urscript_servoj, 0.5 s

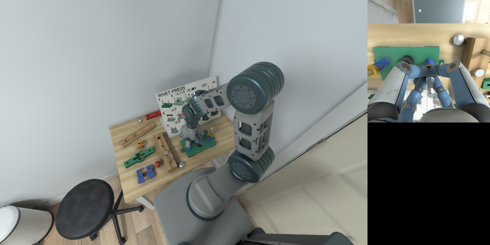R joints 87 -101 13 133 0 34 -29, 344 -95 106, 0 0 -100, 72 69 0, 12, tips 0 -14 156, 17 0 156, 0 17 156, -13 0 155. Torso joints 589. Base. Head -28 52. Camera 6 128 794, 54 -29 -79, -47 -88 0
servoj([1.5105, -1.7581, 0.2349, 2.3248, -0.0037, 0.5847, -0.5140])
rq_move(237)
set_thumb([0.000, -0.014, 0.156])
set_index([0.017, 0.000, 0.156])
set_middle([0.000, 0.017, 0.156])
set_ring([-0.013, 0.000, 0.155])
set_torso([0.589])
set_base([0.000, 0.000, 0.0000])
set_head([-0.4879, 0.9062])

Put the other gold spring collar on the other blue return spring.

servoj([1.5104, -1.7585, 0.2339, 2.3250, -0.0033, 0.5855, -0.5137])
rq_move(215)
set_thumb([0.000, -0.021, 0.157])
set_index([0.023, 0.000, 0.157])
set_middle([0.000, 0.023, 0.157])
set_ring([-0.022, 0.000, 0.157])
set_base([0.000, 0.000, -0.0001])
set_head([-0.4858, 0.9066])
